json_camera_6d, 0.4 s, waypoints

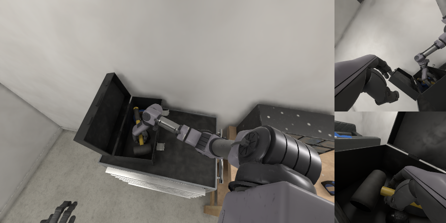R -155 181 851, 7 80 60, -98 17 -11, 10, tips 15 34 124, 22 62 125, 5 56 125, -12 43 56, -28 40 50. L -300 318 440, -3 -29 96, -14 95 28, 44, tips 15 -18 124, 23 -76 125, 5 -76 125, -11 -40 66, -27 -38 59. Base. Head -63 57. Camera 1813, 0 -55 -84
{"right": {"position": [-0.155, 0.181, 0.851], "rotation": [0.193, 0.581, -0.790, -0.979, 0.169, -0.115], "gripper": 0.010, "thumb": [0.015, 0.034, 0.124], "index": [0.022, 0.062, 0.125], "middle": [0.005, 0.056, 0.125], "ring": [-0.012, 0.043, 0.056], "little": [-0.028, 0.040, 0.050]}, "left": {"position": [-0.300, 0.318, 0.440], "rotation": [0.990, 0.122, 0.070, -0.137, 0.950, 0.282], "gripper": 0.044, "thumb": [0.015, -0.018, 0.124], "index": [0.023, -0.076, 0.125], "middle": [0.005, -0.076, 0.125], "ring": [-0.011, -0.040, 0.066], "little": [-0.027, -0.038, 0.059]}, "base": [0.000, 0.000, 0.000], "head": [-1.106, 0.990]}

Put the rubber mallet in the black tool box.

{"right": {"position": [-0.156, 0.185, 0.860], "rotation": [0.193, 0.581, -0.790, -0.979, 0.169, -0.115], "gripper": 0.000, "thumb": [0.020, 0.056, 0.116], "index": [0.021, 0.044, 0.118], "middle": [0.005, 0.052, 0.123], "ring": [-0.012, 0.043, 0.055], "little": [-0.027, 0.040, 0.051]}, "left": {"position": [-0.300, 0.318, 0.440], "rotation": [0.990, 0.121, 0.072, -0.137, 0.950, 0.280], "gripper": 0.044, "thumb": [0.015, -0.018, 0.124], "index": [0.023, -0.077, 0.125], "middle": [0.005, -0.076, 0.125], "ring": [-0.012, -0.041, 0.065], "little": [-0.027, -0.038, 0.059]}, "base": [0.000, 0.000, 0.000], "head": [-1.106, 0.990]}
